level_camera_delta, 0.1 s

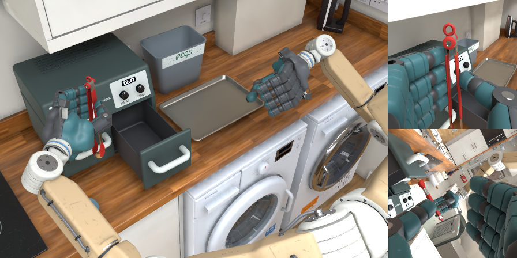R 207 784 966, -74 25 -62, 46 -48 -74, 51, tips 0 -40 180, 43 36 183, 14 36 183, -14 36 183, -43 36 183. L -269 713 839, 19 12 98, 98 9 -20, 15, tips 0 22 179, 43 -18 183, 14 -18 183, -14 -18 183, -43 -18 183. Camera 2001, 0 69 73, 100 -1 0

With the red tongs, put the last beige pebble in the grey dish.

R500500501500500500499t500501500i500500500m500500500r500500500l500500500 L475535470496499500485t500485495i500509497m500506498r500506498l500508498
